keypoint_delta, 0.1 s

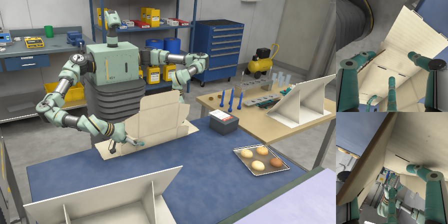R -116 717 1057, 77 51 39, -43 -4 90, 78, tips 0 -48 147, 39 22 146, -41 24 147. L 63 721 1253, -6 99 -13, 100 6 1, 81, tips 0 48 147, 42 -24 147, -41 -24 147. Base. Camera 764, 2 47 88, 100 -4 0

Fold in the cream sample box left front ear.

R498518502514501474488500527t500505500i548510490m500500500 L498497453496500501505502501t500500500i498501500m500500500 B500500500
